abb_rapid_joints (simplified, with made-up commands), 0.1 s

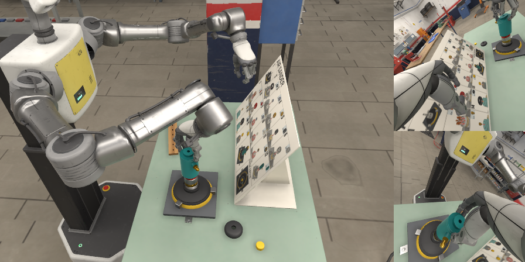R joints 78 64 -65 94 132 -93 -87, 577 -247 214, 0 0 -100, -73 69 0, 51, tips 13 18 134, 26 84 135, 7 84 135, -11 47 60. L joints 66 44 -37 92 80 -79 -4, 731 139 254, 0 0 -100, -54 84 0, 15, tips 16 -29 122, 18 -72 124, 7 -47 80, -11 -44 71. Torso joints 774. Base. Camera 729 -917 910, -13 74 -66, 99 14 -4
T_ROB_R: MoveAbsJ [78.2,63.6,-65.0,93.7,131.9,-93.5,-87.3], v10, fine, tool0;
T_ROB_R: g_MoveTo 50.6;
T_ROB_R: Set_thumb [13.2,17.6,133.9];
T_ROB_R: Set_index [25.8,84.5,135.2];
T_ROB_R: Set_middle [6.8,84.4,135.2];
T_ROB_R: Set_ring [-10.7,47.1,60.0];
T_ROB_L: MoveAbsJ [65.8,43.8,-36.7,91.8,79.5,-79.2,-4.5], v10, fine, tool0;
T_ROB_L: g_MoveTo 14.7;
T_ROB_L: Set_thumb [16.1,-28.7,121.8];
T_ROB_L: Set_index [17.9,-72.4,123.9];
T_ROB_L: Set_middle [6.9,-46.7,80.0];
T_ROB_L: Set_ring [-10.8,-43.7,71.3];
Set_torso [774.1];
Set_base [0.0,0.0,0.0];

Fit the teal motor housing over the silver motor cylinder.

T_ROB_R: MoveAbsJ [77.8,63.5,-65.0,94.0,131.5,-93.0,-87.4], v40, fine, tool0;
T_ROB_R: g_MoveTo 36.0;
T_ROB_R: Set_thumb [12.2,37.7,129.9];
T_ROB_R: Set_index [24.5,74.1,134.5];
T_ROB_R: Set_middle [6.7,74.1,133.0];
T_ROB_R: Set_ring [-10.7,47.1,60.1];
T_ROB_L: g_MoveTo 14.4;
T_ROB_L: Set_thumb [16.2,-28.6,121.8];
T_ROB_L: Set_middle [6.9,-46.8,80.2];
T_ROB_L: Set_ring [-10.9,-43.9,71.0];
Set_base [0.2,-0.1,0.0];
